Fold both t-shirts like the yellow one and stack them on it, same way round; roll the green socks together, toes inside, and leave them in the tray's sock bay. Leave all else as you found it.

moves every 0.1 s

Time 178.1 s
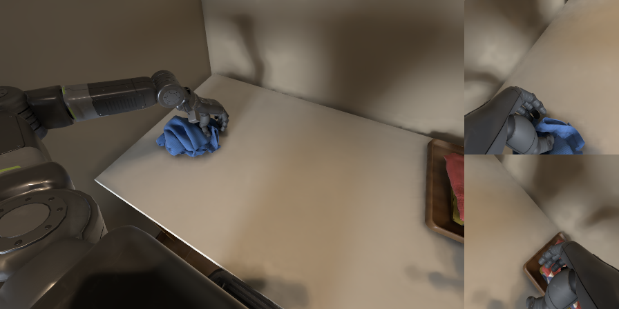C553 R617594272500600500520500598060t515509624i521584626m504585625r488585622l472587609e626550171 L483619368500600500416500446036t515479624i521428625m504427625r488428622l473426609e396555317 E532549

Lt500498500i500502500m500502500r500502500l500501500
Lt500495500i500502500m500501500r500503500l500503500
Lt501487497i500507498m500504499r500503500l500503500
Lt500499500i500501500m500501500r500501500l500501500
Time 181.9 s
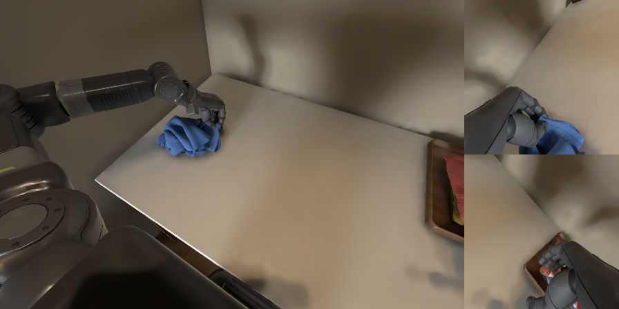C553 R617594272500600500520500598060t515509624i521584626m504585625r488585622l472587609e626550171 L483612367500600500416500446000t515454621i521443626m504444624r487448622l472446609e396554316 E532549

L504478496
L505477495
L506477494
L507478494500499499500
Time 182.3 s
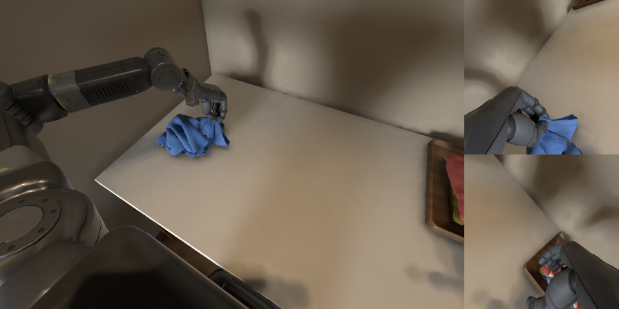C553 R617594272500600500520500598060t515509624i521584626m504585625r488585622l472587609e626550171 L485604365500600501416500446000t515454621i522443626m504445624r487448622l472446609e396553316 E532549

L508478493
L510478492501499498500e503494503
L511480492
L511482492501499498500
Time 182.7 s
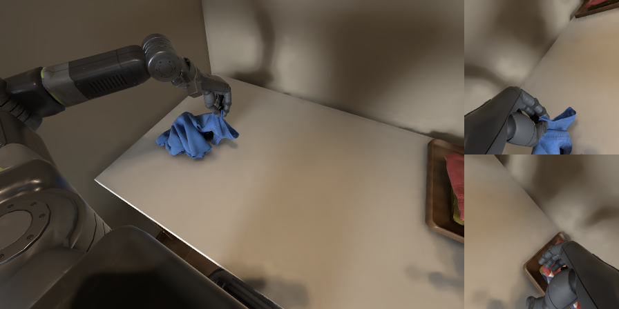C553 R617594272500600500520500598060t515509624i521584626m504585625r488585622l472587609e626550171 L489595362502600502416503445000t515454621i522443626m504445624r487448622l472446609e396551317 E532549

L510484492501498498500
L509486493
L508487494501499499500
L506492496
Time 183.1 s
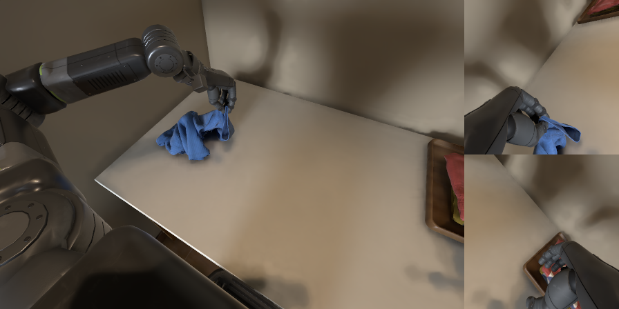C553 R617594272500600500520500598060t515509624i521584626m504585625r488585622l472587609e626550171 L493590360504600503418505443000t515454621i522443626m504445624r487448622l472446609e397550318 E532549

hold
hold
hold
hold
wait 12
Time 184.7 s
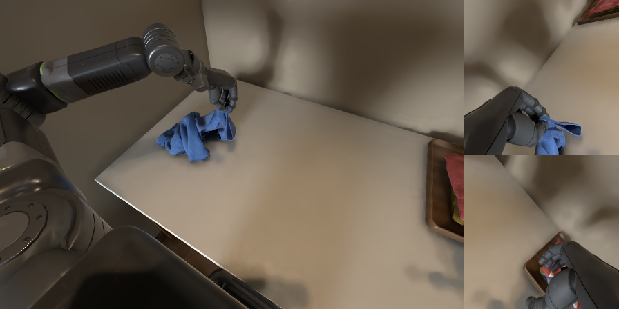C553 R617594272500600500520500598060t515509624i521584626m504585625r488585622l472587609e626550171 L493590359504600503418505443000t515454621i522443626m504445624r487448622l472446609e398550318 E532549

L500493499500500499500
L501486498
L502481498501500499500
L503480497501500499500
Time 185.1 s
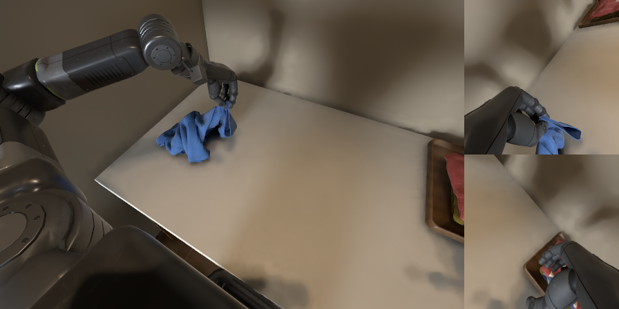C553 R617594272500600500520500598060t515509624i521584626m504585625r488585622l472587609e626550171 L494585359505600504418507443000t515454621i522443626m504445624r487448622l472446609e398550318 E532549

L503479497501500499500
L503478497501500499500
L504477496501500498500
L504476496501500498500
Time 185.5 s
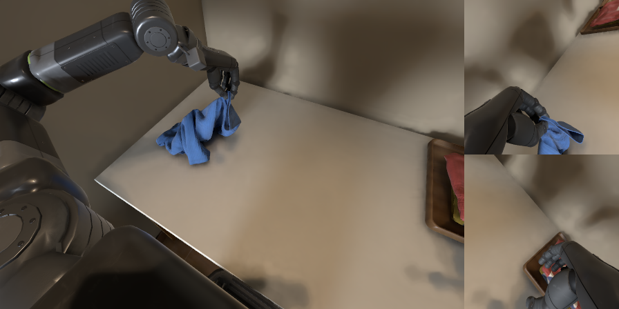C553 R617594272500600500520500598060t515509624i521584626m504585625r488585622l472587609e626550171 L495576358508600505418509444000t515454621i522443626m504445624r487448622l472446609e399549319 E532549

L504474496501500498500
L505473496501500498500
L506473495501500498500
L506473494502500498500
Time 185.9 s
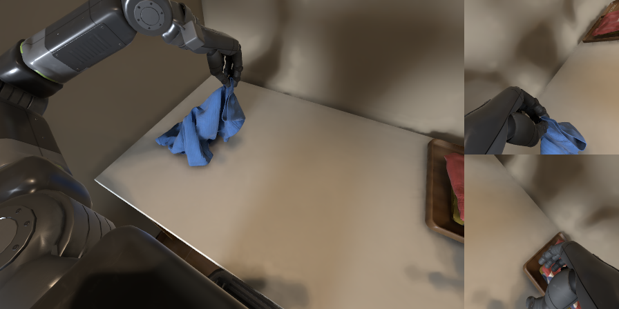C553 R617594272500600500520500598060t515509624i521584626m504585625r488585622l472587609e626550171 L498566356510599507418512444000t515454621i522443626m504445624r487448622l472446609e400547321 E532549

L506472494502500498500
L507472494502500498500e507491506
L508472494502500497500e507490505
L508472494502500497500
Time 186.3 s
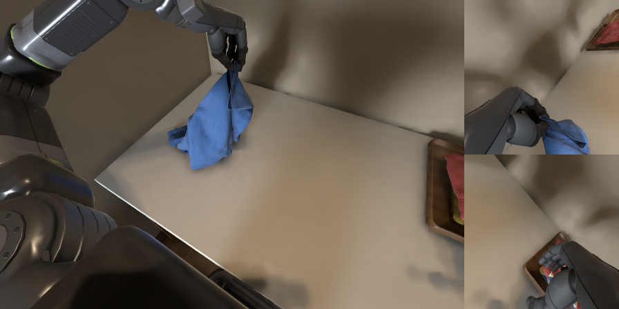C553 R617594272500600500520500598060t515509624i521584626m504585625r488585622l472587609e626550171 L501555354514599510419517444000t515454621i522443626m504445624r487448622l472446609e403544323 E532549

L508471494502500497500
L508472493502500497500
L509472493502500497500
L510472492502500497500
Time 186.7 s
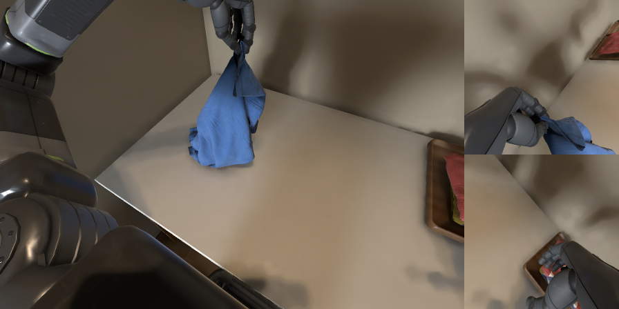C553 R617594272500600500520500598060t515509624i521584626m504585625r488585622l472587609e626550171 L504544351518598512420522445000t515454621i522443626m504445624r487448622l472446609e407541326 E532549

L511472492502500497500
L511472492502500497500
L511473492502500497500
L511474491502500497500e512487505
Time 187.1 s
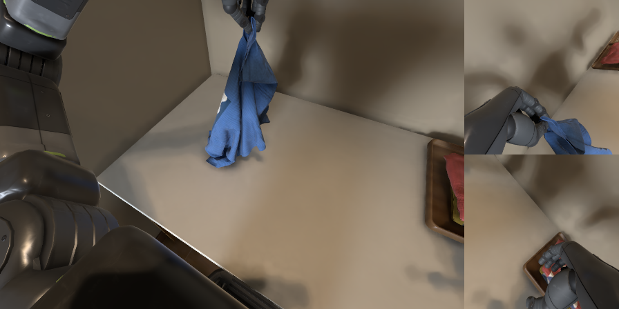C553 R617594272500600500520500598060t515509624i521584626m504585625r488585622l472587609e626550171 L509533348522596515421526445000t515454621i522443626m504445624r487448622l472446609e413537329 E532549

L512474491503500496500e511487504
L512475491503500496500e512487504
L512476491502500496500e514487504
L511477491502500497500
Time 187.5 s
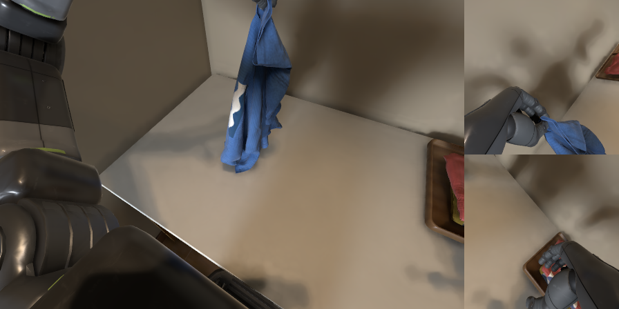C553 R617594272500600500520500598060t515509624i521584626m504585625r488585622l472587609e626550171 L514523345527595518422532446000t515454621i522443626m504445624r487448622l472446609e418531331 E532549

L511478492502500497500
L512479492503500497500
L511480492502500496500
L510481492502500496500
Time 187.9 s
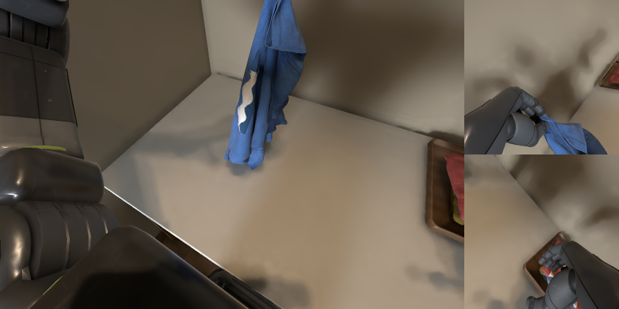C553 R617594272500600500520500598060t515509624i521584626m504585625r488585622l472587609e626550171 L519515341531593521424537447000t515454621i522443626m504445624r487448622l472446609e423527332 E532549

L510482492502500497500
L510484493502500498500
L509485493502500498500
L508487494502500497500
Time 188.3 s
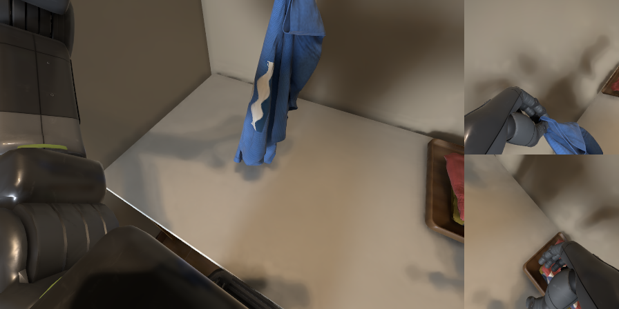C553 R617594272500600500520500598060t515509624i521584626m504585625r488585622l472587609e626550171 L523509339534591524425541448000t515454621i522443626m504445624r487448622l472446609e427523333 E532549

L504491496
L501496498
hold
hold
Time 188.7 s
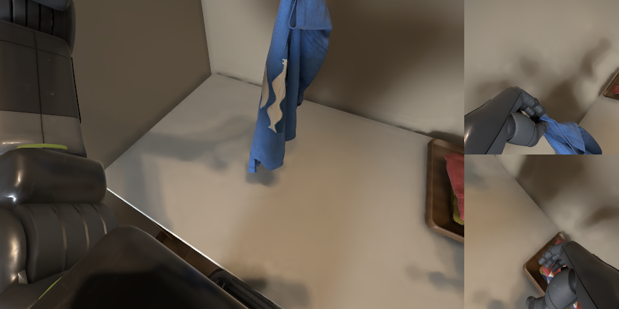C553 R617594272500600500520500598060t515509624i521584626m504585625r488585622l472587609e626550171 L524507338535591524426543448000t515454621i522443626m504445624r487448622l472446609e429522333 E532549

hold
hold
L498499501
hold
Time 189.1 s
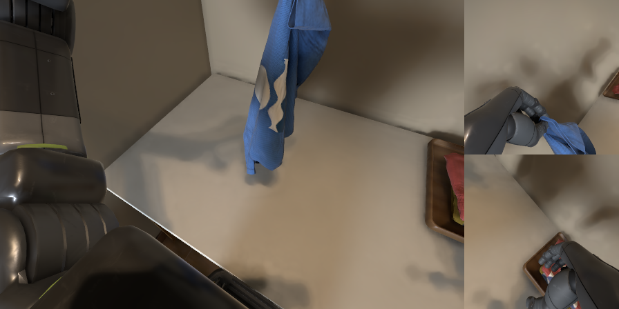C553 R617594272500600500520500598060t515509624i521584626m504585625r488585622l472587609e626550171 L524507338535591524426543449000t515454621i522443626m504445624r487448622l472446609e429522333 E532549

hold
hold
hold
hold
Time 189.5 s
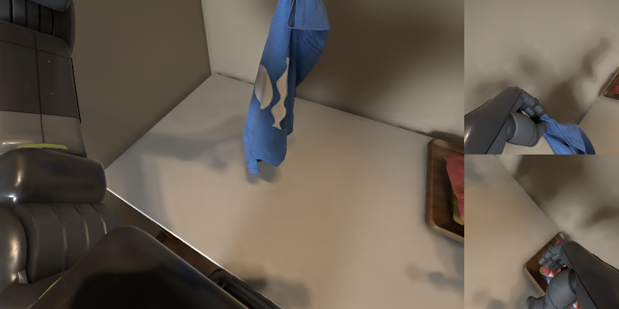C553 R617594272500600500520500598060t515509624i521584626m504585625r488585622l472587609e626550171 L524507338535591524426543448000t515454621i522443626m504445624r487448622l472446609e428522333 E532549

hold
hold
R499496500 L499497499
R499490500e499495500 L498491498e505497502
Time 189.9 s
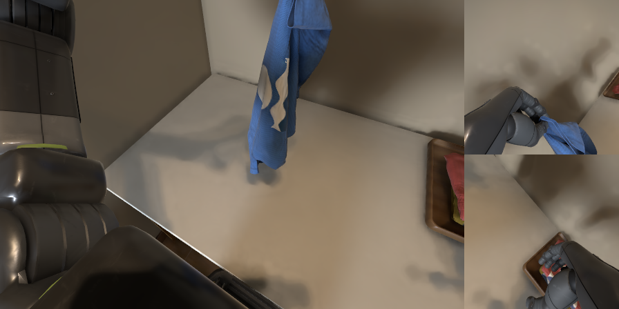C553 R617593272500600500520500598060t515509624i521584626m504585625r488585622l472587609e626550171 L524507338535591524426542448000t515454621i522443626m504445624r487448622l472446609e429522333 E532549

R499483500e499489499 L498483498e508492503
R499477499e498482499 L498476498e508486502
R499473499e498479499 L499473499e508482500
R499468500e499479500 L499469500e510480500
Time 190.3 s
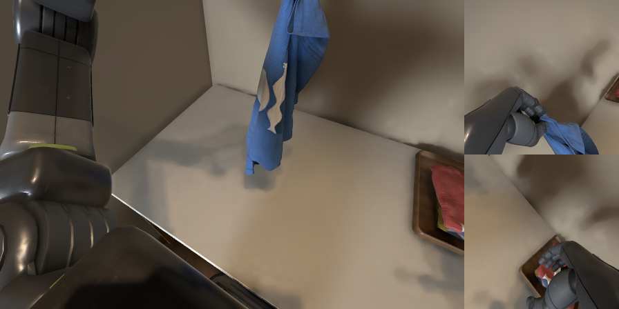C551 R619593275500600500521500598060t515509624i521584626m504585625r488585622l472587609e628554174 L526507341535590524426543449000t515454621i522443626m504445624r487448622l472446609e434527337 E532549

R500470500e499480501 L499470501e510480500
R500474500e499480500 L500474501e507481500
R500478500e499481500 L500477501e504482499
R499479501e499483500 L499480500e503483499
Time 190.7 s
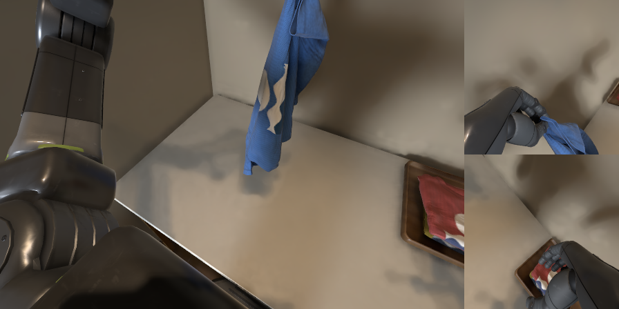C550 R621593278500600500521500598060t515509624i521584626m504585625r488585622l472587609e629556177 L528506344535591524426543449000t515454621i522443626m504445624r487448622l472446609e439529340 E532549

R499479500e499483500 L499480500e503483500
R499477500e499481500 L499478500e504482500
R499478500e499481500 L500478501e504482500
R499478501e499482501 L499477501e505482500
